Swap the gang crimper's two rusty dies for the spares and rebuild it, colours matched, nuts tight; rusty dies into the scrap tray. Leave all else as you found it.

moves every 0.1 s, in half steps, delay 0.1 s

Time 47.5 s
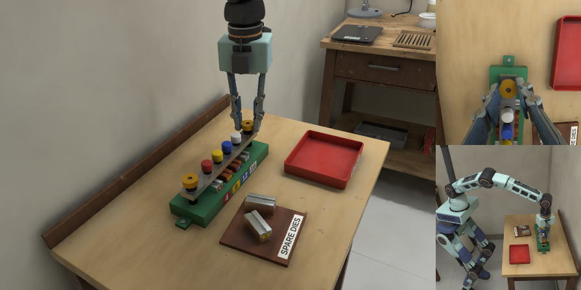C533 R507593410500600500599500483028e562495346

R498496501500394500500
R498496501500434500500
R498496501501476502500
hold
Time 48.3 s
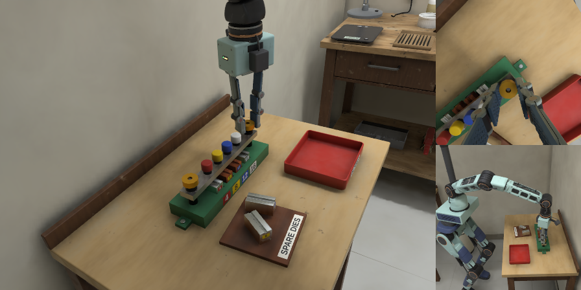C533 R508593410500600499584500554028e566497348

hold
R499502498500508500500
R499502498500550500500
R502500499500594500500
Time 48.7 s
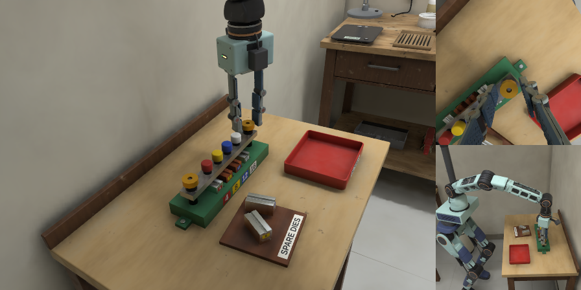C533 R507592410500600500586500552041e565496348

R502500499500614500500
R500500500500620500500
R500500500500620500500
R500500500500618500500
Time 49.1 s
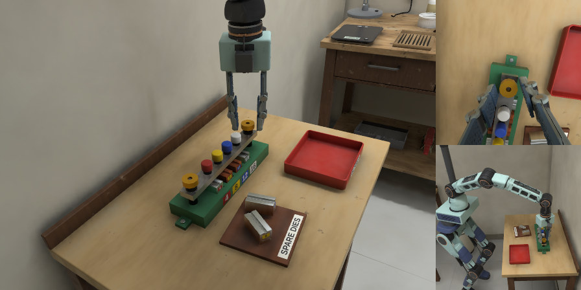C533 R507592410500600500597500475041e562495346

R500500500500618500500
R500500500500620500500
R500500500500620500500
R500500500500620500500
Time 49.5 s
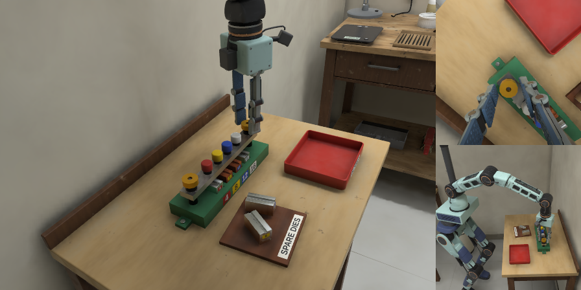C533 R507592410500600500541500409041e558493343

R500500500500620500500
R500500500500618500500
R500500500499620498500
R500500500499620498500
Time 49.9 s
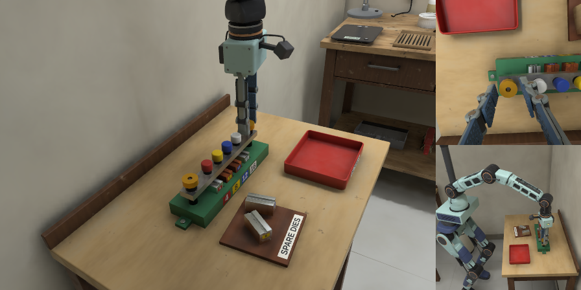C533 R507592410500600500454500411041e554492340

R500500500500618500500
R502500499500618500500
R500500500500620500500
R500500500500618500500
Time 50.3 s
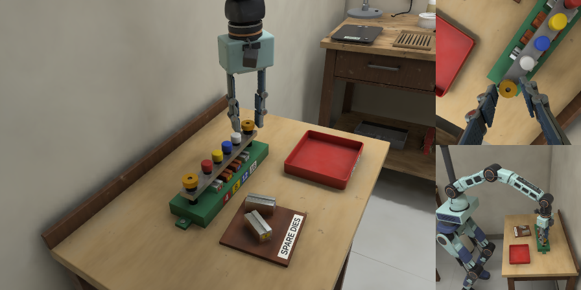C533 R507592410500600499402500480041e549493338

R500500500500618500500
R500500500500620500500
R500500500500620500500
R499500498500620500500
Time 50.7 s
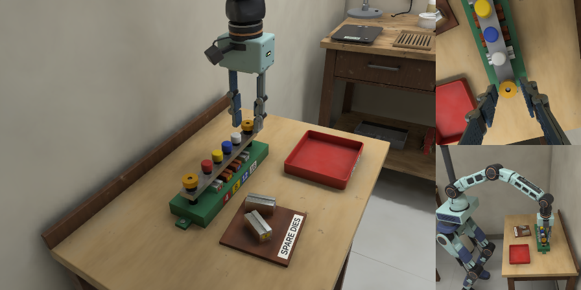C533 R507592410500600499423500564041e545494335

R500500500499620498500
R500500500499620498500
R500500500502618499500
R502500499500620500500
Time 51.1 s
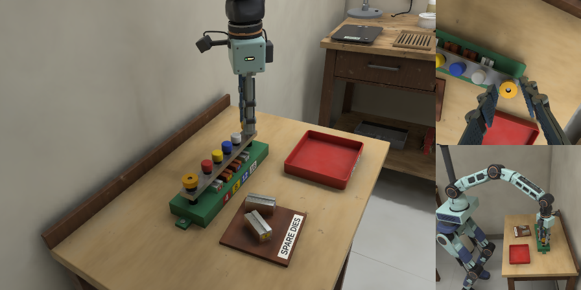C533 R507592410500600499502501600041e541495333

R500500500500620500500
R501500502500612500460
R498500501500570500500
R500500500
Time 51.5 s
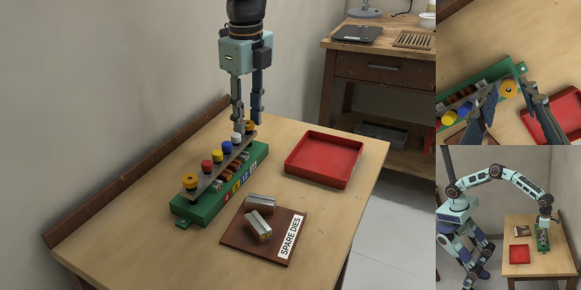C533 R507592410500600500578501562039e537497331

hold
hold
hold
R500500500500492500500
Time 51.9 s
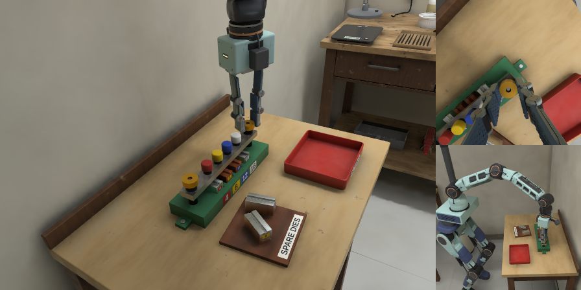C533 R507592410500600500585500553028e537497331

R500500500500450500500
R500500500500406500500
R500500500500386500500
R500500500500380500500
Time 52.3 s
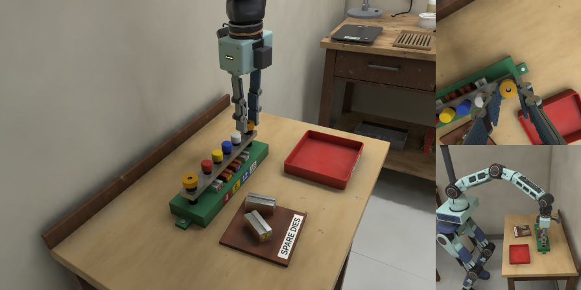C533 R507592410500600499560500580027e538496331

R500500500500380500500
R500500500500380500500
R500500500500380500500
R500500500500380500500
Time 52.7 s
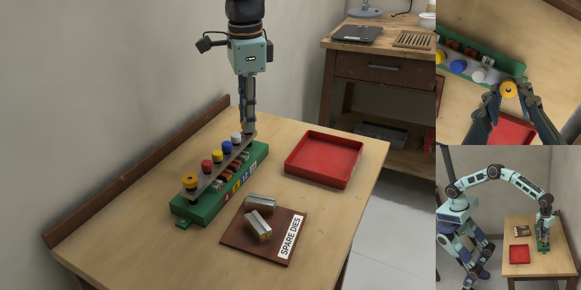C533 R507592410500600500476500597027e542494334

R500500500500380500500
R500500500500380500500
R500500500498380501500
R500500500498382501500
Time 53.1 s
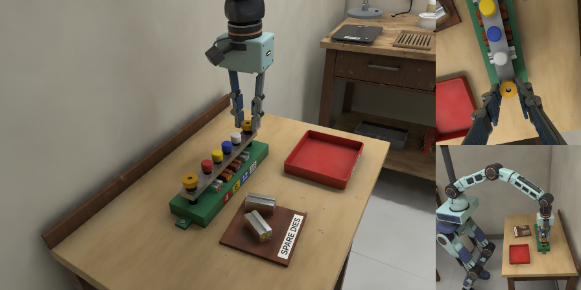C533 R507592410500600500409500541027e546493336

R500500500498382501500
R500500500498380501500
R498500501500380500500
R498500501500380500500
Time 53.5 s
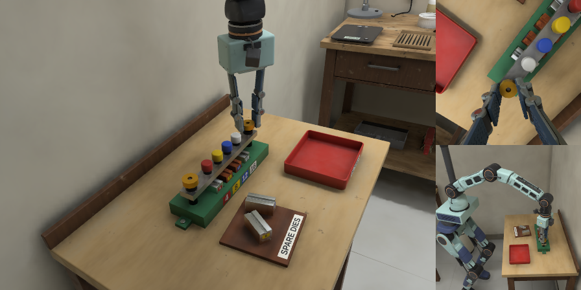C533 R507592410500600500411500454027e551492339

R498500501498380501500
R498500501500380500500
R498500501500380500500
R498502501498382501500
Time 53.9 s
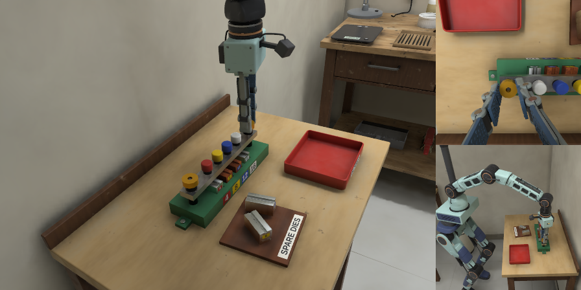C533 R507592410500600500481500402027e555492341

R497502499500382500500
R497500499500378500500
R497500499498380501500
R497500499498382501500
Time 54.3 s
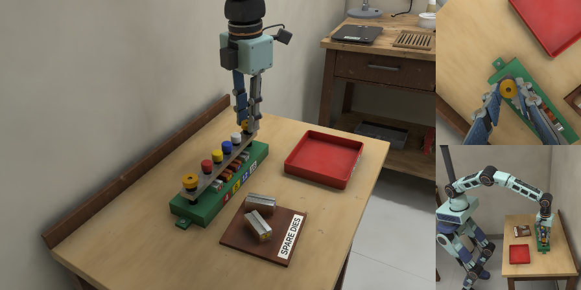C533 R507592410500600500565500424027e560493344

R497500499498380501500
R497500499497380499500
R497502499499380498500
R497502499500388500500
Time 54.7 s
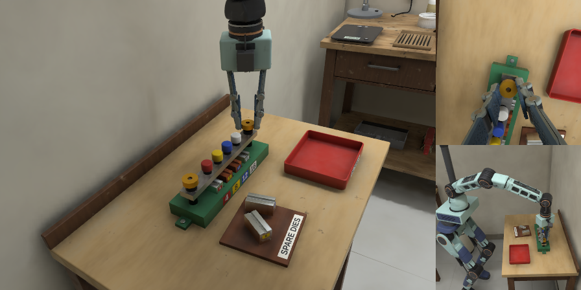C533 R507592410500600500600500502027e564495347

R497502499500430500500
R497502499500474500500
hold
hold
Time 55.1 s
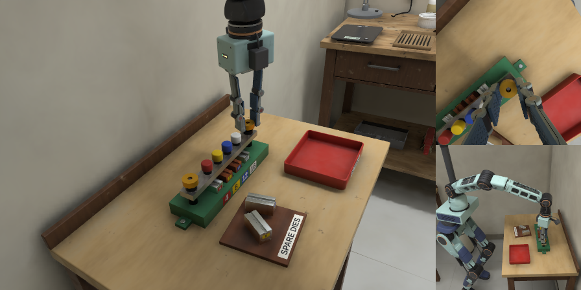C533 R507592410500600500584500554027e566496348

R497502499500502500513
hold
hold
hold
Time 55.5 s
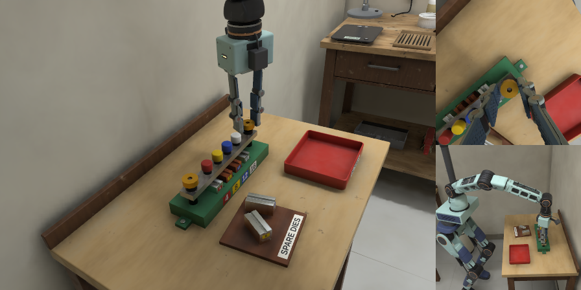C533 R507592410500600500584500554038e566496348

R502500499500508500500
R502500499500550500500
R500500500500594500500
R500500500500616500500
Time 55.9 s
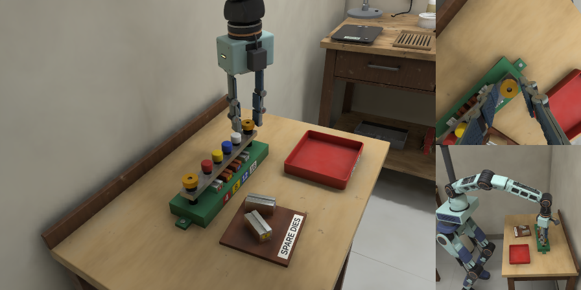C533 R507592409500600500592500540040e565496348

R500500500500620500500
R503500501500620500500
R500498500500618500500
R500498500500620500500
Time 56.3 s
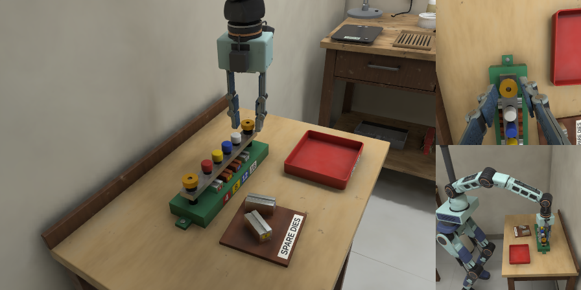C533 R507592410500600500589500454040e561494345

R500500500500620500500
R500502500500618500500
R500500500500620500500
R500500500500620500500
